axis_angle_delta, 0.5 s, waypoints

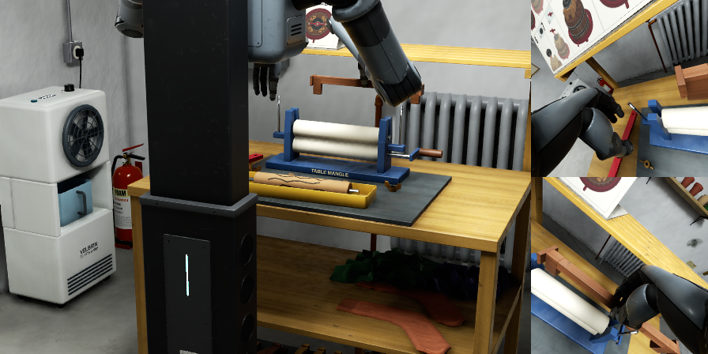R 624 -126 280, -1 2 -100, 100 0 -1, 9, tips 17 34 123, 25 59 124, 6 59 124, -14 59 121. L 583 137 236, 1 1 -100, -83 -55 -1, 44, tips 17 -16 124, 26 -77 125, 6 -77 125, -15 -77 121. Base. Camera -1504 -742 673, 88 38 -29, 39 -92 0

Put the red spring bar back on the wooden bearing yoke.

right position: 1.2 7.2 -2.0; rotation: -0.01 0.02 1.00 0.5; gripper: 0.0; thumb: 0.3 2.6 -1.1; index: -0.1 -1.4 -0.6; middle: 0.0 -1.2 -0.6; ring: 0.0 -0.3 -0.1
left position: -2.3 7.5 -8.1; rotation: 0.01 0.01 1.00 18.8; gripper: 4.4; thumb: 0.0 0.1 0.0; index: 0.0 -0.1 0.0; middle: 0.0 0.0 0.0; ring: 0.0 -0.1 0.0
base: 0.0 0.0 0.0
